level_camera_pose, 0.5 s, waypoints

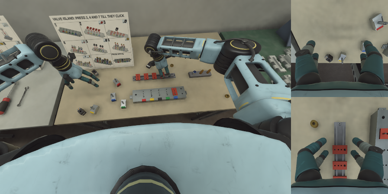R 128 512 404, 42 91 4, 10 0 -100, 61, tips 19 -39 131, 19 39 131, -19 39 131, -19 -38 131. L -326 446 271, 0 100 0, 100 0 9, 112, tips 19 66 131, 19 -66 131, -19 -66 131, -19 66 131. Base. Camera 570, 0 92 40, 100 0 0
R532628351542591504510500400061t500500500i500500500m500500500r500500500 L418612318500600500600500509112t500500500i500500500m500500500r500500500 B500500500

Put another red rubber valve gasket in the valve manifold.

R533635351542591504509500400061m500499501
